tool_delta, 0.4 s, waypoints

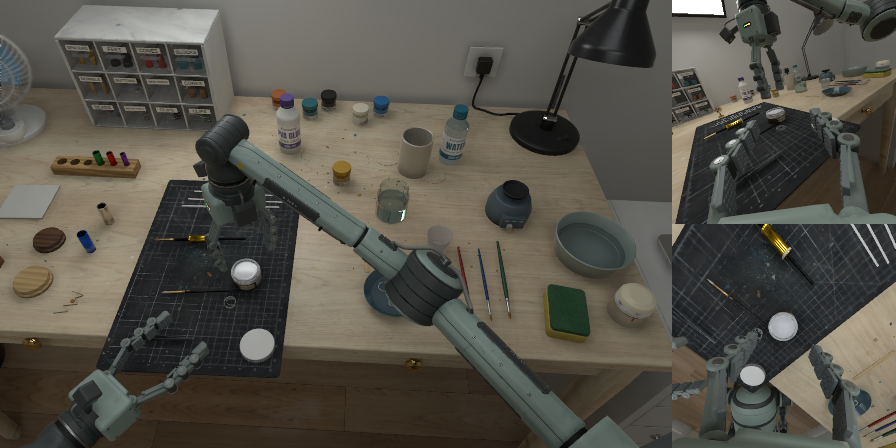R -150 659 519, 0 100 0, 85 0 53, 78. L -238 686 368, 61 0 79, 79 0 -61, 76. Camera 755, 1 75 66, 100 -1 0

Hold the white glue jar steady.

R507497524500500500496 L500500500
